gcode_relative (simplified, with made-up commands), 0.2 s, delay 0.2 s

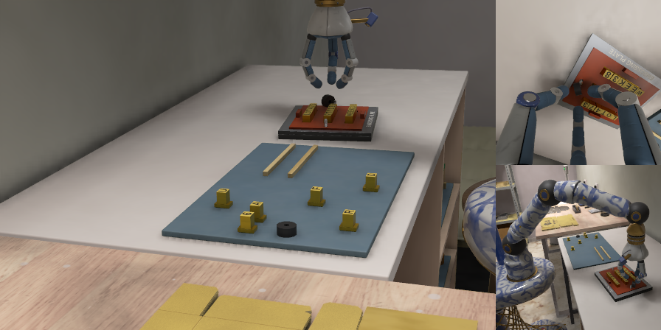R 523 -317 76, 0 0 -100, -10 99 0, 34, tips 0 -25 147, 22 13 146, -21 12 146. Base. Camera 165 1185 395, 32 -90 -31, -94 -33 -3

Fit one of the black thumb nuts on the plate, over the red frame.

G91 G1 X2.1 Y-0.4 Z-4.5 A0.0 B0.1 C-4.0 S38.0
